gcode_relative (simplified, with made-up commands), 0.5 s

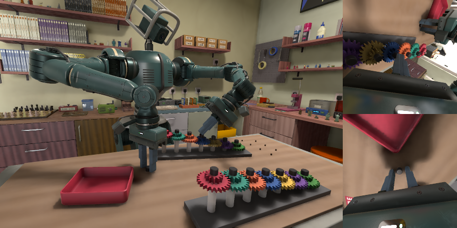R 461 -252 25, 0 1 -100, -96 -26 0, 29. L 473 -36 98, -32 -60 -73, -38 -62 68, 0. Base. Camera 864 -470 278, -78 59 -20, 60 80 2

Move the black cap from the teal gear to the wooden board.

T1 G91 G1 X-3.0 Y11.5 Z53.2
